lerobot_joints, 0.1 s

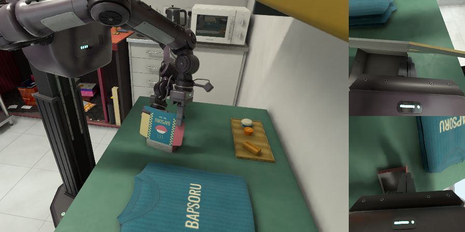R joints 108 -12 -125 74 -76 23 168, 490 5 128, 5 -30 -95, 4 -95 30, 0. L joints 49 46 -83 112 -42 -10 47, 368 -6 24, 3 -64 -76, -100 -4 -1, 0. Torso joints 740. Base. Camera 724 -603 568, -33 78 -53, 91 41 4
{"right_j1.pos": 108.4, "right_j2.pos": -12.2, "right_j3.pos": -124.6, "right_j4.pos": 74.0, "right_j5.pos": -75.8, "right_j6.pos": 22.6, "right_j7.pos": 167.8, "right_grip.pos": 0, "left_j1.pos": 49.3, "left_j2.pos": 46.5, "left_j3.pos": -82.6, "left_j4.pos": 111.7, "left_j5.pos": -42.2, "left_j6.pos": -10.1, "left_j7.pos": 47.4, "left_grip.pos": 0, "t1.pos": 739.5, "forward.pos": 0.0, "left.pos": 0.0, "turn_left.pos": 0.0}

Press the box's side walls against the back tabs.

{"right_j1.pos": 108.9, "right_j2.pos": -2.4, "right_j3.pos": -121.6, "right_j4.pos": 82.1, "right_j5.pos": -71.0, "right_j6.pos": 19.1, "right_j7.pos": 168.7, "right_grip.pos": 0, "left_j1.pos": 49.4, "left_j2.pos": 46.3, "left_j3.pos": -82.5, "left_j4.pos": 111.5, "left_j5.pos": -42.4, "left_j6.pos": -10.1, "left_j7.pos": 47.7, "left_grip.pos": 0, "t1.pos": 739.4, "forward.pos": -0.1, "left.pos": 0.1, "turn_left.pos": 0.0}
